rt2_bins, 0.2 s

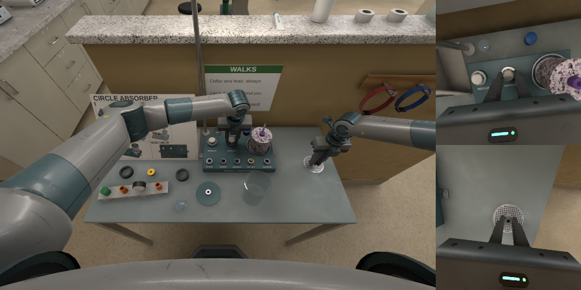R 541 -441 19, 0 0 -100, 0 -100 0, 21. L 627 -64 73, 15 1 -99, 1 -100 -1, 31. Base. Head 0 55. Camera 129 -3 750, 57 0 -82, 0 -100 0

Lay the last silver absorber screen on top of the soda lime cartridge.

0 128 128 128 128 128 128 217 128 128 128 128 128 128 195 128 128 128 128 128
